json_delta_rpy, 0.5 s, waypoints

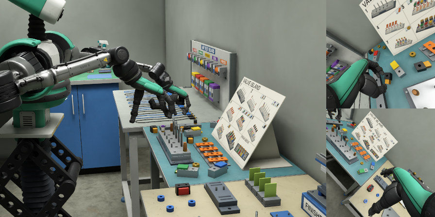R 407 -303 253, 1 -1 -100, 94 35 1, 96, tips 15 -12 123, 23 106 124, 6 106 125, -10 40 66, -21 39 60. L 564 291 103, -2 1 -100, -97 -23 1, 27, tips 15 -26 124, 24 -67 125, 6 -68 125, -10 -40 65, -22 -39 59. Base. Camera 362 -1492 582, 7 97 -25, 100 -8 -2

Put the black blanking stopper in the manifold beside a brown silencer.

{"right": {"position": {"x": 0.2, "y": -0.3, "z": -0.2}, "thumb": {"thumb_x": -0.1, "thumb_y": 0.3, "thumb_z": 0.1}, "index": {"index_x": -0.6, "index_y": 0.1, "index_z": 0.0}, "middle": {"middle_x": -0.7, "middle_y": 0.0, "middle_z": 0.0}, "ring": {"ring_x": 0.0, "ring_y": 0.3, "ring_z": -0.1}, "little": {"little_x": -0.4, "little_y": 0.2, "little_z": 0.2}}, "left": {"position": {"x": 87.1, "y": 83.1, "z": -17.6}, "rotation": {"roll": -0.2, "pitch": -0.6, "yaw": -37.8}, "thumb": {"thumb_x": -0.2, "thumb_y": 0.1, "thumb_z": 0.0}, "index": {"index_x": 0.0, "index_y": -0.1, "index_z": 0.0}, "middle": {"middle_x": 0.0, "middle_y": -0.3, "middle_z": -0.2}, "ring": {"ring_x": 0.0, "ring_y": 0.8, "ring_z": -0.7}, "little": {"little_x": 0.1, "little_y": 0.5, "little_z": -0.4}}, "base": {"forward": -0.1, "left": -0.1, "turn_left": 0.0}}
